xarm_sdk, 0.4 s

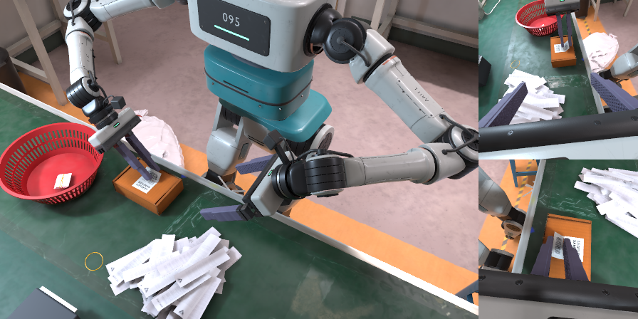R 389 -92 59, -7 65 -76, 99 11 0, 21. L 400 177 199, 10 -76 -65, -99 -13 0, 128. Base. Camera 797 526 881, -53 -41 -74, -61 79 -1
right.set_servo_cartesian([389.3, -92.1, 59.0, 179.8, -40.9, 96.4])
right.set_gripper_position(136)
left.set_servo_cartesian([399.6, 176.8, 198.7, -179.8, -49.7, -82.8])
left.set_gripper_position(850)
base.move(0.0, 0.0, 0.0)

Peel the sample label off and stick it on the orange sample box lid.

right.set_servo_cartesian([393.0, -91.8, 63.0, 180.3, -40.6, 96.0])
right.set_gripper_position(90)
left.set_servo_cartesian([399.8, 176.8, 198.7, -179.9, -49.7, -82.8])
base.move(-0.1, 0.0, 0.0)
